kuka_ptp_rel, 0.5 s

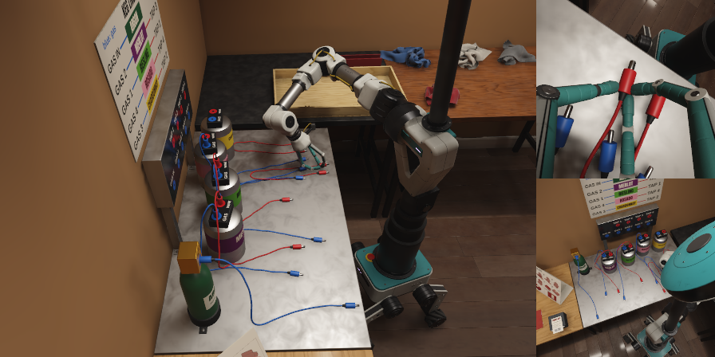R joints 115 84 -126 117 -74 94 137, 253 -328 11, -51 14 -85, 26 96 0, 11, tips 0 -15 198, 9 8 198, -4 6 196. Torso joints 241. Base. Camera 848 792 1181, -22 -68 -70, -94 33 -2

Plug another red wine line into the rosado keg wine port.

PTP_REL {A1 7.39, A2 -3.82, A3 9.82, A4 -3.73, A5 2.23, A6 13.69, A7 -9.37}
GRIP(0.0)
SET_thumb({thumb_x 0.0, thumb_y -3.8, thumb_z 2.0})
SET_index({index_x 7.4, index_y 3.0, index_z 2.6})
SET_middle({middle_x -8.3, middle_y 3.2, middle_z 3.0})
